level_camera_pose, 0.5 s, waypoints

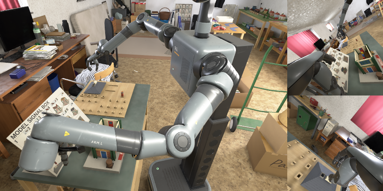R -398 608 1252, -1 100 -1, -100 -1 8, 31, tips 16 23 123, 26 71 124, 6 71 125, -13 40 67. L -283 505 404, -10 96 25, 34 27 -90, 96, tips 17 13 122, 29 -106 123, 6 -107 125, -18 -107 121. Base. Camera 829, 1 57 82, 100 -1 0
R400652563499600499400499508031t500500500i500500500m500500500r500500500 L429626351490596525534527410096t500500500i500500500m500500500r500500500 B500500500

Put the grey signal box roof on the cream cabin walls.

R394655576499600500400499509032m500499499
